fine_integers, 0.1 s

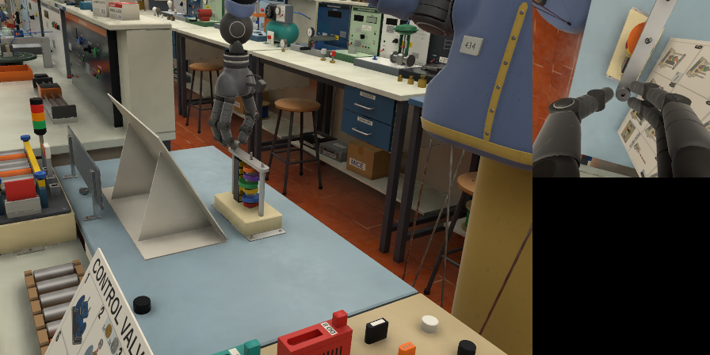R 663 -292 187, -1 0 -100, 94 33 -1, 24, tips 0 -24 176, 15 22 178, -15 22 178. Base. Camera 1208 800 567, -47 -80 -37, -87 49 3
66282,-29218,18724,-18094,-25633,116,2414,0,-2438,17618,1517,2245,17794,-1517,2207,17778,0,0,0

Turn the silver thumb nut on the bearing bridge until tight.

66402,-29334,18770,-12503,-28777,112,2861,0,-2590,17612,1517,2431,17789,-1517,2517,17778,2,5,-2
